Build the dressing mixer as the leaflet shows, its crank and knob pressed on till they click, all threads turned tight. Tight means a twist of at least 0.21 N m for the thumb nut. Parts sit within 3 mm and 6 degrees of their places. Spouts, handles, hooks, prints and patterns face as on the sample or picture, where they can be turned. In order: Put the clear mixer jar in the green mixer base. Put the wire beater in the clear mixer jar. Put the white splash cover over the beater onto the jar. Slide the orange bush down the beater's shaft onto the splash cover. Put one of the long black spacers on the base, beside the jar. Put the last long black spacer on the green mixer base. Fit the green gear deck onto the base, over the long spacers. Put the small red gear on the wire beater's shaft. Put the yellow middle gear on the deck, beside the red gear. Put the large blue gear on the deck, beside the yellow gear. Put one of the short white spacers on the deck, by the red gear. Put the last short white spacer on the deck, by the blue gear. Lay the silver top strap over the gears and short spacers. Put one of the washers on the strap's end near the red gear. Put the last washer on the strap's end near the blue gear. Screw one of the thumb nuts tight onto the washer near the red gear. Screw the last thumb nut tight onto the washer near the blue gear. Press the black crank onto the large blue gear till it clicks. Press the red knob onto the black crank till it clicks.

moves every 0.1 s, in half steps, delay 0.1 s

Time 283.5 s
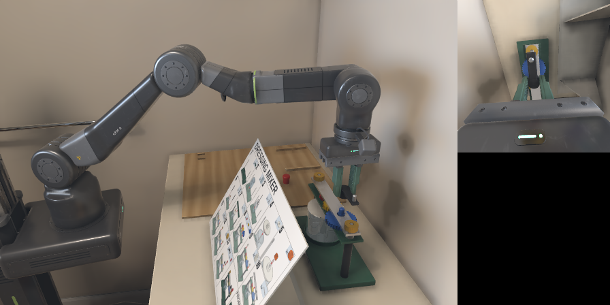C526 R555609407500600500400500492023e468542439

hold
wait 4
R497498506
hold
hold
hold
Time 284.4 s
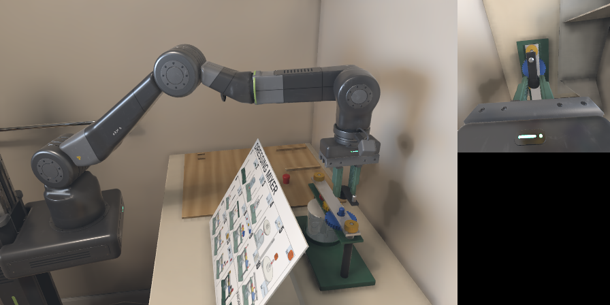C526 R555609407500600500400500492023e468542439

R496498501
R496502501
R498506502500498500500
R498508502
R498508502
R498508502
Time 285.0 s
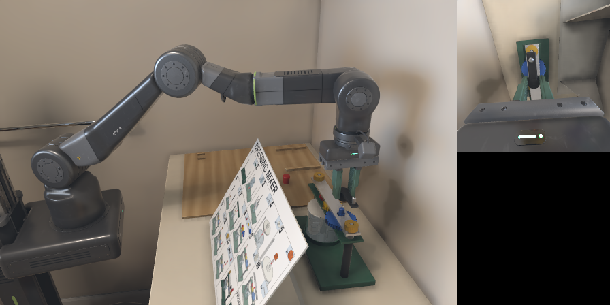C526 R555610407500600500400500491023e468542439

R498508502
R498508502
R498508502
R498508502
R498508502
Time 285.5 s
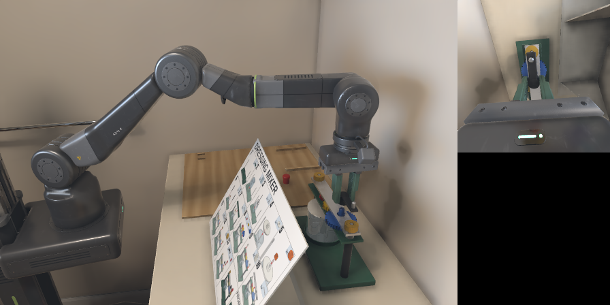C526 R555613407500600500400500491023e468543439

R498508502
R498508502
R498508502
R498508502
R496508501
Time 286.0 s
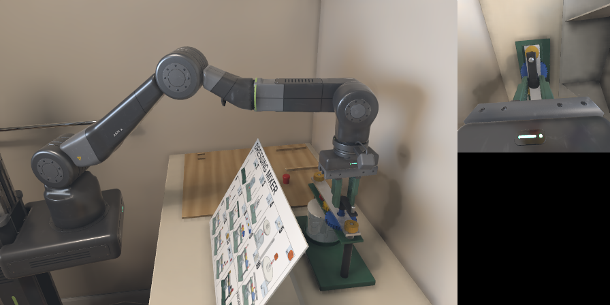C526 R556616407500600500400500491023e469544439

R496508501
R498508502
R498510502
R498508502
R498508502
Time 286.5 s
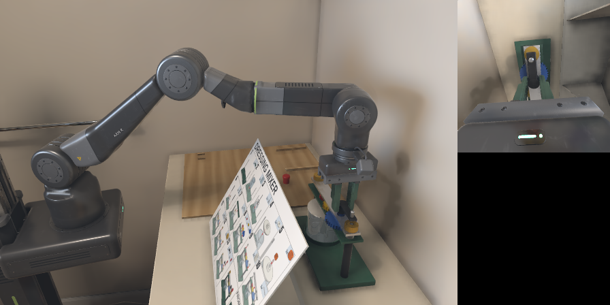C526 R556619407500600500400500491023e469544438

R498508502
R498510502
R498514502
R498518502
R498522502
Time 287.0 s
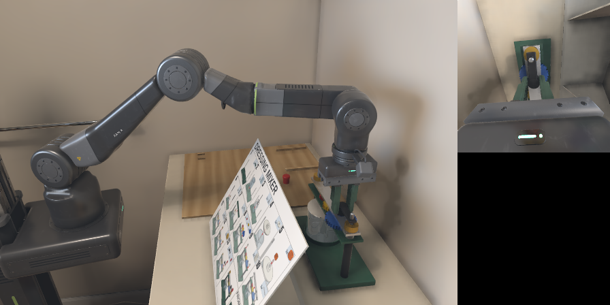C526 R555620407500600500400500491023e469545438

R498526502
R497530504
R498500502
hold
hold
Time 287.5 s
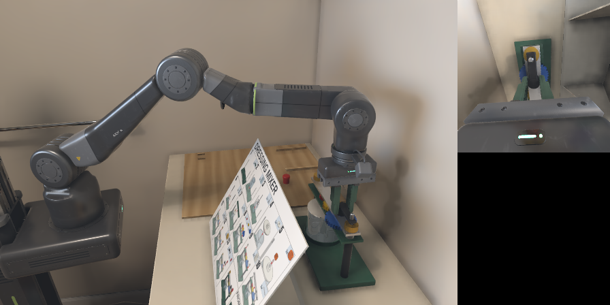C526 R555620407501600500400501491023e469545438

hold
hold
hold
R495494503
R495490503
R497490504
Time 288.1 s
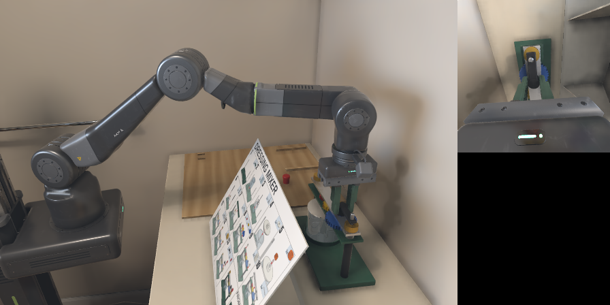C526 R555620407500600500400500491023e469544438

hold
hold
R498496502
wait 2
R498502502
R498506502
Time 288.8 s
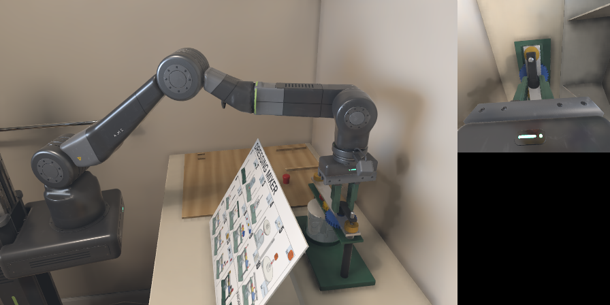C526 R556619407500600500400500491023e469544439

hold
R495500503500500500511
hold
hold
R498500502
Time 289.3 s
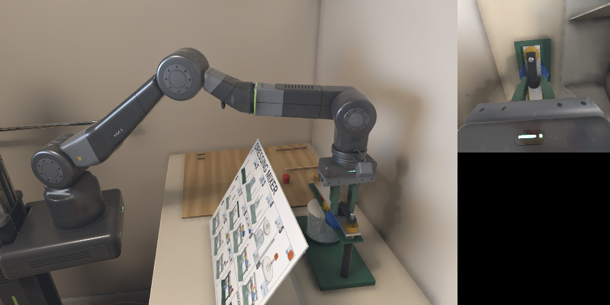C526 R555620407500600500400500491034e469544439

R498496500
R498486502
R497470504
R496452511
R492444523
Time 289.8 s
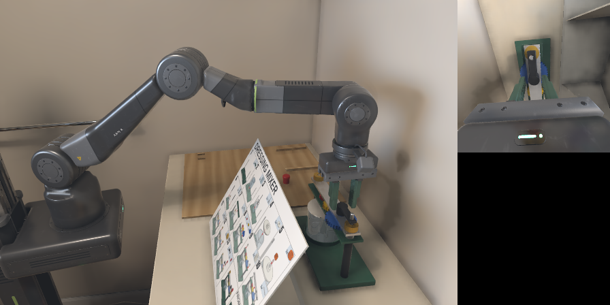C526 R555614408500600500400500491034e468543439

R487458549
R485480576
R483496599
R481502608500502500507
R479506610
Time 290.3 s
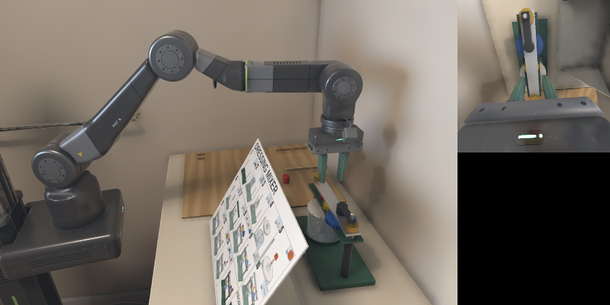C526 R552609426500600500400500491034e464535447

R479510608
R480516606500502500500
R480522606
R480528606
R480532604
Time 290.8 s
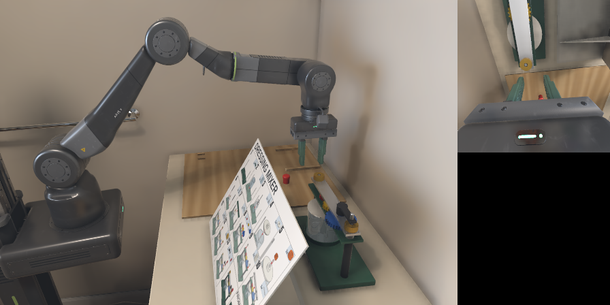C526 R547615459500600499400500493041e458529464

R481538600502502500500
R483544599
R483548597
R481550596
R482554592
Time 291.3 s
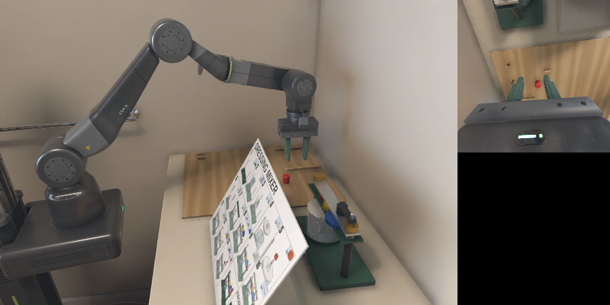C526 R543626484500600500400500493041e457531475

R485558587500502500500
R487568565
R491570541
R495556517
R497534506
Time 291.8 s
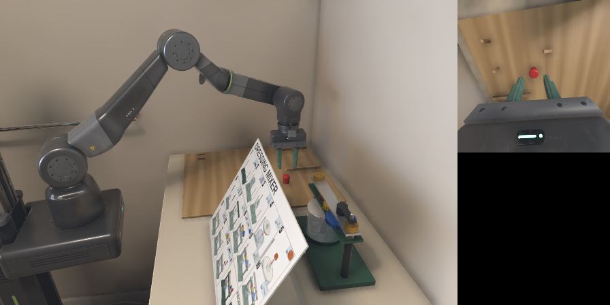C526 R540644502500600499400500494041e460539487

R498514500
hold
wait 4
R498498498
R499498496
hold
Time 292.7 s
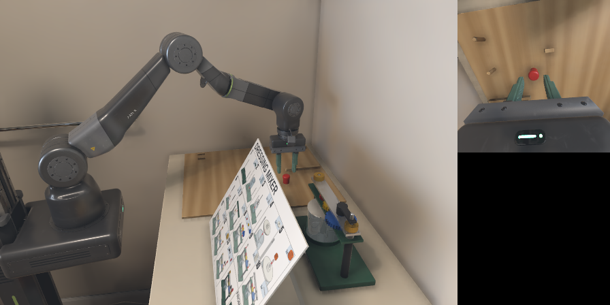C526 R540647502500600500400500494041e461541487

hold
hold
R498506498
R500516498
R500528500
R498534500
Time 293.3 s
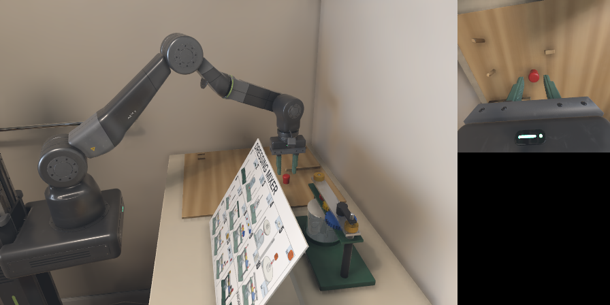C526 R540649502500600500400500494041e462542488

R498530500
R498520500
R498510500
hold
hold
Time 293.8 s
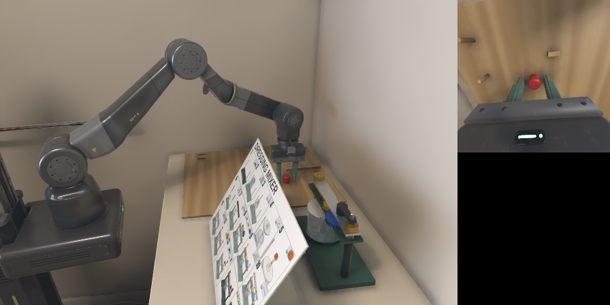C526 R540656502500600500400500494041e464545489

R498496498500500498471
hold
R498498500500500500500
hold
hold
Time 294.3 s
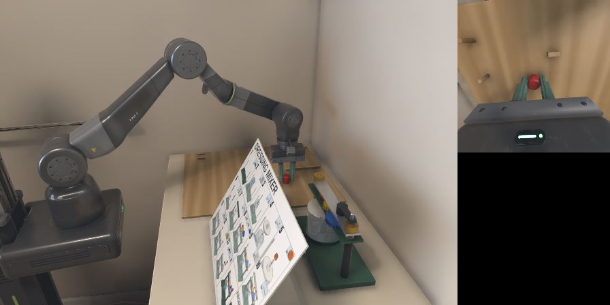C526 R540656502500600500400500494024e464545488

hold
R498498500
R498488500
R498474498
R499450494
R500430490
R502416476
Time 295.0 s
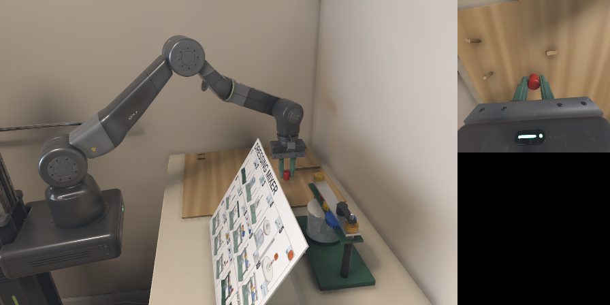C526 R540651501500600500400500494024e462542488

R503412460
R506416442
R510426429
R512440417
R511448411
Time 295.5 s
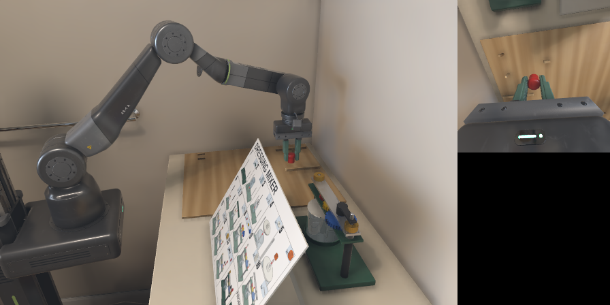C526 R542627487500600500400500494024e457531476

R511450411
R511452411
R512454409
R512458407
R513462405
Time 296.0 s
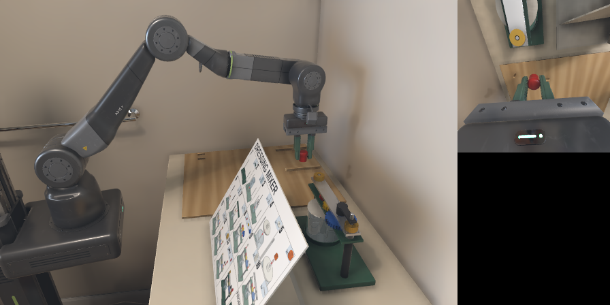C526 R546615464500600500400500494024e457528466

R513466405
R513470403
R513472403
R513476401
R513482401
